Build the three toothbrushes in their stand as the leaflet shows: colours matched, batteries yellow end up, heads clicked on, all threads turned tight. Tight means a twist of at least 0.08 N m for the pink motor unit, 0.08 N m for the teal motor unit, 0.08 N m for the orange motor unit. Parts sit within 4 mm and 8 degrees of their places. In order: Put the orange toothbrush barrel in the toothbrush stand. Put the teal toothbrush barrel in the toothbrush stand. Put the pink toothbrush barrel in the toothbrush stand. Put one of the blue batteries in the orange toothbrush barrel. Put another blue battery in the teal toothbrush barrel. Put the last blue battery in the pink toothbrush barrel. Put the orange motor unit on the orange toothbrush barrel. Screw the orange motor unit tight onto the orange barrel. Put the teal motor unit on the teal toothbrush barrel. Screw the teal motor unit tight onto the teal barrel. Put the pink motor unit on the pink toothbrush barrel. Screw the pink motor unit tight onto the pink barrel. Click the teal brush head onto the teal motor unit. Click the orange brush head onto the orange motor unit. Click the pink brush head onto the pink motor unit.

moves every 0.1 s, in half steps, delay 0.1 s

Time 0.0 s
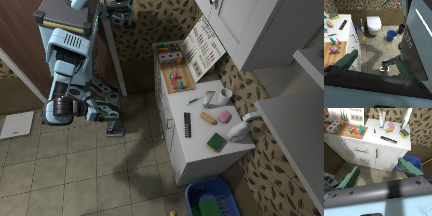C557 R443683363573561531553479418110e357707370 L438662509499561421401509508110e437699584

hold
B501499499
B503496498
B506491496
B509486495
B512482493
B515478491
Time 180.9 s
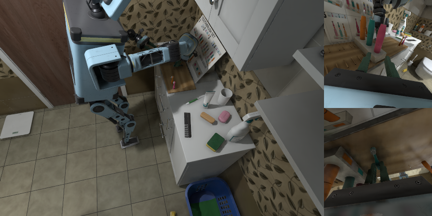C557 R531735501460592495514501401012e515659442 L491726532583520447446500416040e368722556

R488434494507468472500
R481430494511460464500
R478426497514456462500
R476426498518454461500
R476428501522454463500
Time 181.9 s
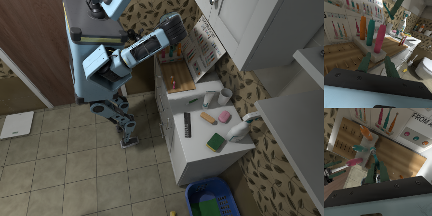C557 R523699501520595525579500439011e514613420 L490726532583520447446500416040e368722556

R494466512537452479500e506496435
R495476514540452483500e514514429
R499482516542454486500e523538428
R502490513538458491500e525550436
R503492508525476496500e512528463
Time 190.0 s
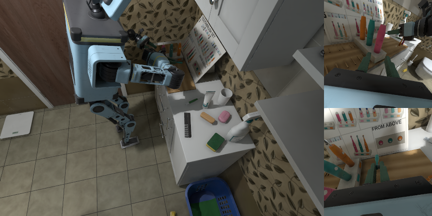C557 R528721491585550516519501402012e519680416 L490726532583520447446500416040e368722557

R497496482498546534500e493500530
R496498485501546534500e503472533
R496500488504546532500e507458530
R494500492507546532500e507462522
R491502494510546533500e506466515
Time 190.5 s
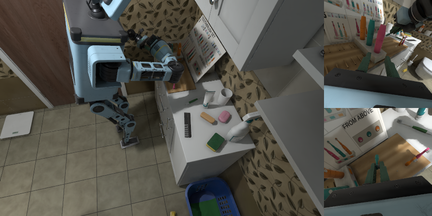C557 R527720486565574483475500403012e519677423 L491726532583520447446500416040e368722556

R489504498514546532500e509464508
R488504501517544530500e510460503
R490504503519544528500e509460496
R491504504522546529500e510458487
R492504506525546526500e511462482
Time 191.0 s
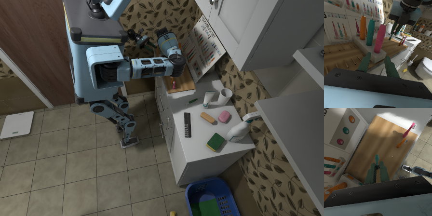C557 R524721487531592475436500423012e521667425 L490725532583520447446500416040e368722557

R490506507525546524500e508486474
R490504510528546521500
R491502512529544518500
R493502510529544516500
R492502513532544513500
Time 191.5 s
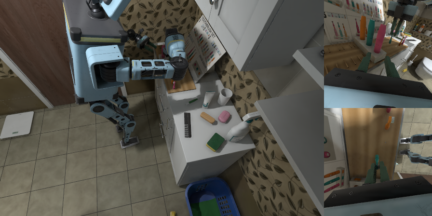C557 R521722489503600492410500457012e523665418 L490726532583520447446500416040e368722556

R495504514533542510500
R498512511525534506500
R499520508517522502500
R498516504510510500500
hold
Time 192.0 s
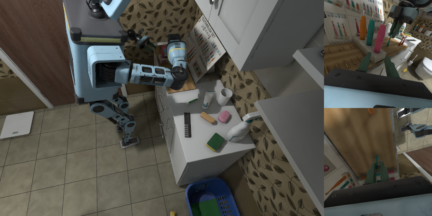C557 R521725492498599515401500487012e523672408 L490726532583520447446500416040e368722556

R500498500500500500500
hold
R501500502
R501506502497500500500
R500510503493500498500
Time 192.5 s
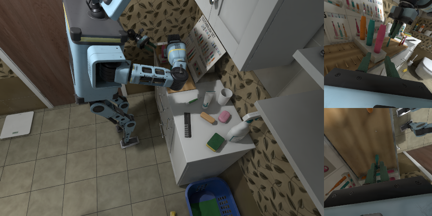C557 R521725492498599515401500487012e522673407 L490726532583520447446500416040e368722556

R498510501
R498508501
hold
R500502500
hold
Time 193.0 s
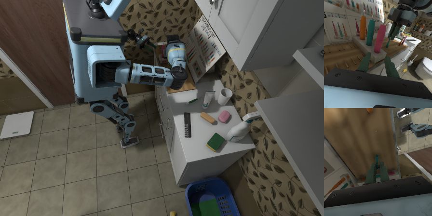C557 R520727493499599512401500487012e522673409 L490726532583520447446500416040e368722556

hold
R500502500
R500502500500500500520
hold
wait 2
R499496498
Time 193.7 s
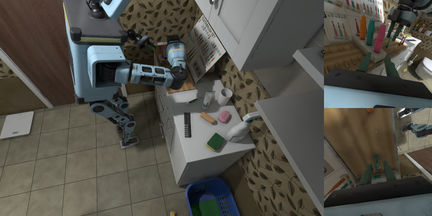C557 R520727493499599512401500487032e522674409 L490726532583520447446500416040e368722556

R493476498
R486456495499498498500
R468458491490486497500
R454472485479470496500
R461488485468452491500
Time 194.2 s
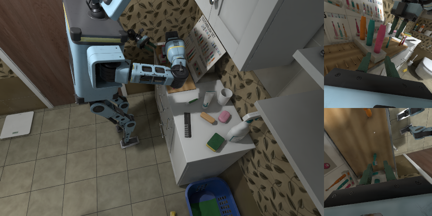C557 R517720491499600510401501483032e523670410 L491726532583520447446500416040e368722556

R482500486462442486500
R492506489460438480500e497456565
R496508491462436476500e494444565
R498510491466434471500e489436561
R500512493470436467500e485448556
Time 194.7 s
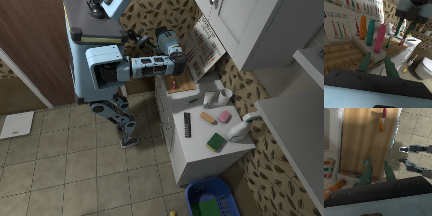C557 R511720488518597481424501435032e522660425 L491726532583520447446500416040e368722556

R498512497475436464500e483466550
R496512501478436461500e480458553
R498510504484436459500e476454551
R496512505489436458500e477470545
R494512509496436458500
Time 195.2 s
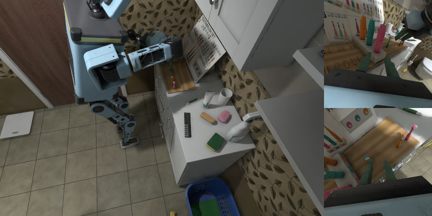C557 R510724487561577485476500403032e517648439 L490726532583520447446500416040e368722556

R497516510501442462500
R510528510502460473500e494520512
R520540510500478487500e502532499
R518530507e503520498
R507510502502498499500
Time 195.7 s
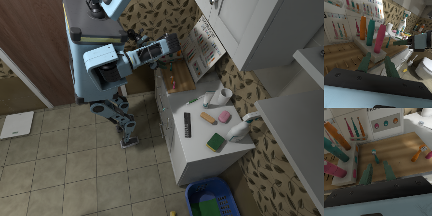C557 R512731490581556516520500402032e514649445 L490726532583520447446500416040e368722556

hold
hold
R514518505500494503500
R527534510499488506500
R533534510499492506500e515518474
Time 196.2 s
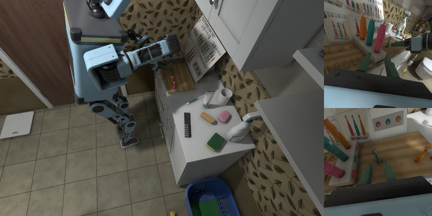C557 R514733490581556519523500403032e514650445 L490726532583520447446500416040e368722557

R530524510e516532468
R526520508e513538468
R522516506e511534472
R514512502e507520482
R504504502500498500468e502508493
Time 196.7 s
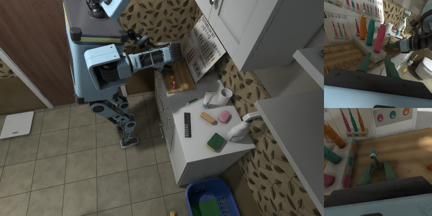C557 R522740493579558521526500403032e518658437 L490726532583520447446500416040e368722556

R501498502e502500499
hold
hold
R500494500
R500472500
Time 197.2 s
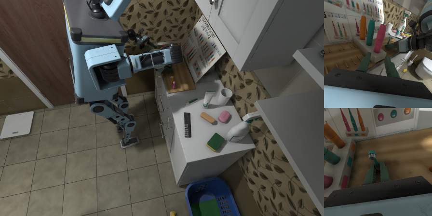C557 R522740493579558522527500404013e518659437 L490726532583520447446500416040e368722557

R501444502500496500500
R506426518500468500500e517432457
R508418534500436500500e521410429
R507424540500422500500
R503432540500418500500
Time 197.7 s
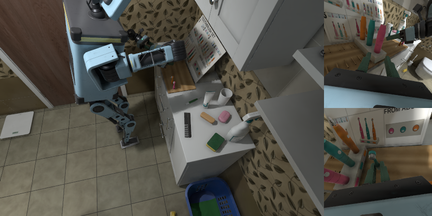C557 R523725497571558540549501413013e521645428 L490726532583520447446500416040e368722557

R500438540500420500500
R499442536500424500500
R500444533500426500500
R500444530498426501500
R499446526498428501500
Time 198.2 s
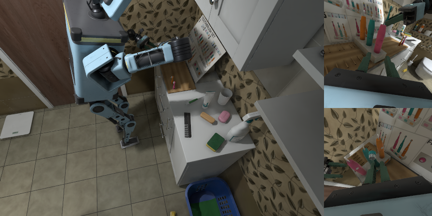C557 R524708507527556578594501467013e522627407 L490726532583520447446500416040e368722557

R498450524500432500500
R499464518501440502500
R502482513500452503500
R502494506498472501500
hold
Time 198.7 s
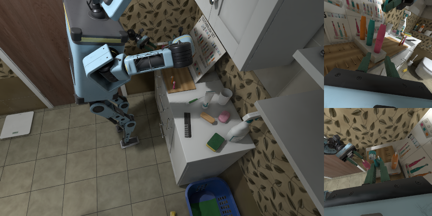C557 R523696513480556580597501524013e523630401 L490726532583520447446500416040e368722557

hold
R498500501
hold
hold
R497502520503500500500
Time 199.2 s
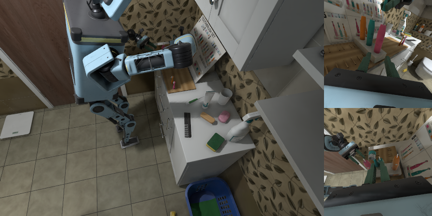C557 R523696513476556579596501528013e523630402 L491726532583520447446500416040e368722557

R493502538
R494504545503500500500
R493504543504500502500
R494508535
R496508525
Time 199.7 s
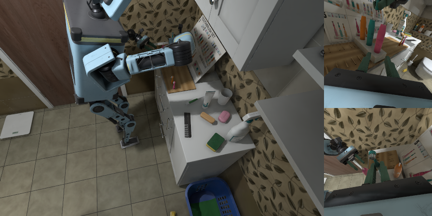C557 R522697523475554581596502528013e523634409 L490726532583520447446500416040e368722557

R498510514
R500514503
R499516498
R500512500
R500508500
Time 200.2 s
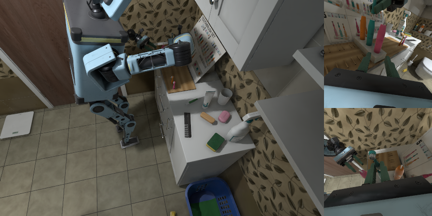C557 R521700525475554581596502528013e524637412 L490726532583520447446500416040e368722557

hold
hold
hold
R500508500
R500516500
R500522500
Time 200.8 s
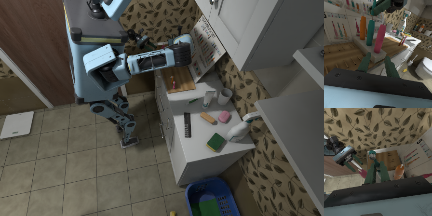C557 R521701525476553581596502528013e524638412 L490726532583520447446500416040e368722557

R500524500
R500524500
R500528500
hold
R498518501
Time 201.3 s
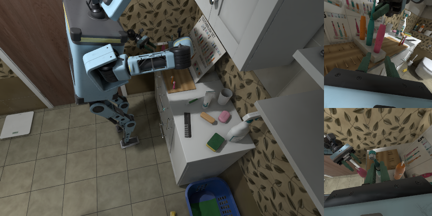C557 R521705525476553582596501528013e524642412 L490726532583520447446500416040e368722557

hold
hold
R502510499498500501500
R503504498500500500515
R503502500
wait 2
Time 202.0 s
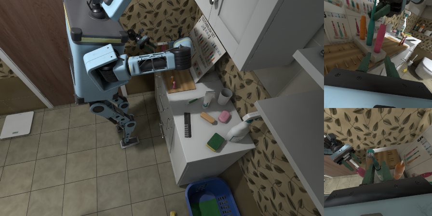C557 R522705525476552582596501528028e525642412 L490726532583520447446500416040e368722557

R501496494
R507482472500502500500
R507468447500506500504
R487472432500522500500
R460486430500536500500
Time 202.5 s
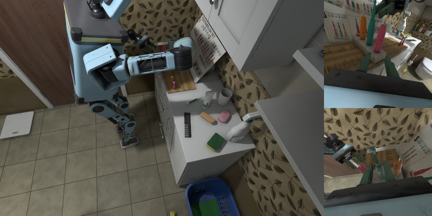C557 R523701519478552582597501526032e525638406 L491726532583520447446500416040e368722557

R451500429500548500500
R463514428500556500500e487462470
R472524426498560501500e495492484
R481532424498562501500
R491542422498566501500
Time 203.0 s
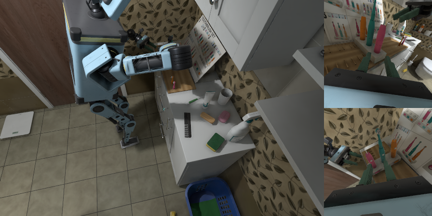C557 R513702500516553583598501481032e521627395 L490725532583520447446500416040e368722557

R499546418497570500500
R502552416497572500500e517574542
R505556414500572500500e515588549
R506560408500576500500e509604548
R504568399498584501500e501624542
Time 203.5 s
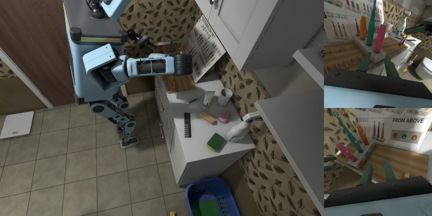C557 R512715477562555556567501426032e525643401 L490726532583520447446500416040e368722557

R505570414500574500500e492614526
R506574448500546500500
R510556480500522500500
R505530494
hold
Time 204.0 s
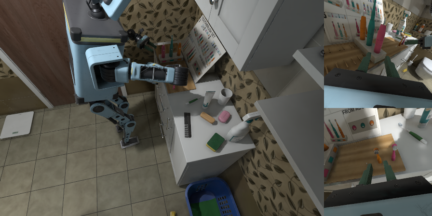C557 R514733459581556517521500402032e524668406 L491726532583520447446500416040e368722557

hold
hold
R518514504500500503500
R533524507
R534524505
